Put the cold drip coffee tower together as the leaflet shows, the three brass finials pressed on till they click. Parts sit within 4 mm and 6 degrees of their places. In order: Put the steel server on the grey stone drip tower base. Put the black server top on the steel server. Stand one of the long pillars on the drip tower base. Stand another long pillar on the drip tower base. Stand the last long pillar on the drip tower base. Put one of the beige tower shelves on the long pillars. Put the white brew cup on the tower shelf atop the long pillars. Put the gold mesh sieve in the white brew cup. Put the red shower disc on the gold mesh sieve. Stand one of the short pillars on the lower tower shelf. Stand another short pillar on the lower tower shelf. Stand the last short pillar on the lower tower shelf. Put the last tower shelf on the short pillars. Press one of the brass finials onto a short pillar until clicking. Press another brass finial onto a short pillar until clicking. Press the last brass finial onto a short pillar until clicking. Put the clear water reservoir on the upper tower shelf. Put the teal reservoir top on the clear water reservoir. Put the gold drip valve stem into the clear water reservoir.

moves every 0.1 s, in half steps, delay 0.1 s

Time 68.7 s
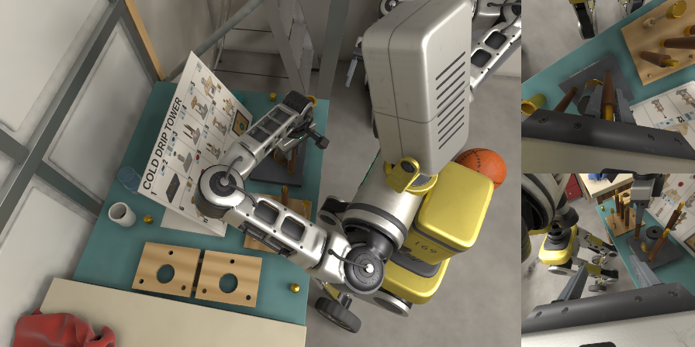C563 R565679404470561427408501538076e650640423 L516706369499600500422499438021e476638310

L498512499
L500512500e502498504
L501510498
hold
hold
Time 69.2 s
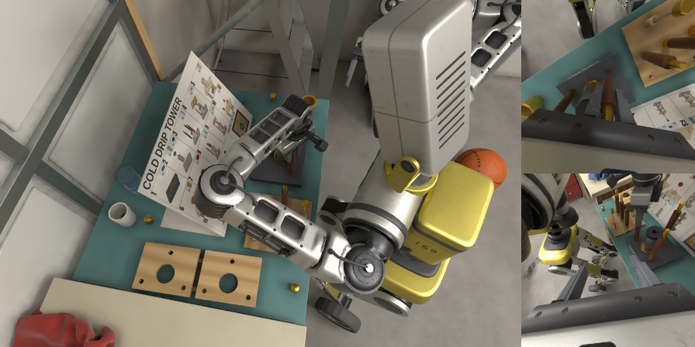C563 R565679404470561427408501538076e650639423 L516709369499600500422499438021e476639311

L498500499498500499523
hold
L500500500
hold
L500498500
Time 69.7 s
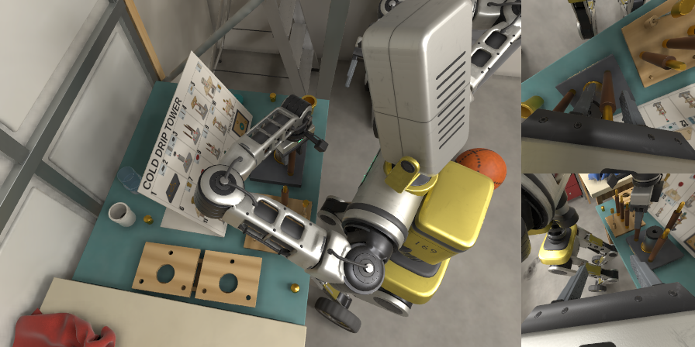C563 R565679404470561427408501538076e650639423 L516709369500600499422499438044e476639311

L500486500
L499466502502500501500
L499444502
L500428500
L500430500
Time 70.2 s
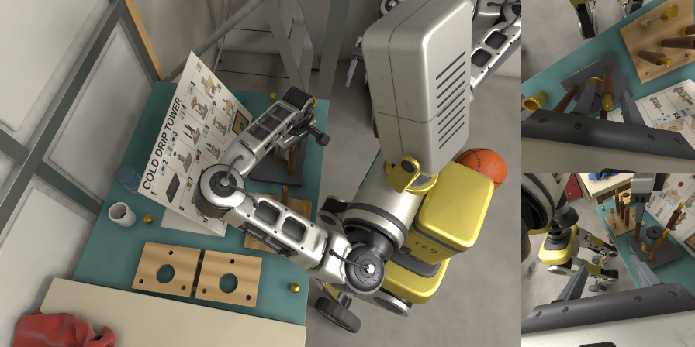C563 R565679404470561427408501538076e650639423 L516700369499600500422499438044e477636309

L497442497500498500500
L486452486500494500500
L473460473500492500500
L456474453500492500500e484488438
L438490437500492500500e476500419
